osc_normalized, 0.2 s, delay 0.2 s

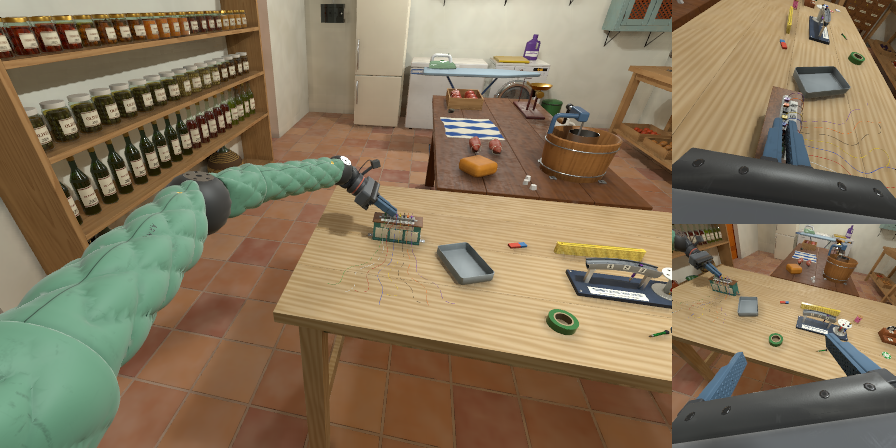R 634 -363 269, 86 26 -44, 43 -84 33, 110. L 1073 177 98, 9 -82 -57, -99 -12 1, 7. Camera 148 30 637, 79 28 -54, 34 -94 0

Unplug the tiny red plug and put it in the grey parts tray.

[0.000, 0.000, 0.000, 0.000, 0.000, 0.000, -1.00, -0.005, -0.001, 0.036, 0.000, 0.000, 0.000, 0.92]
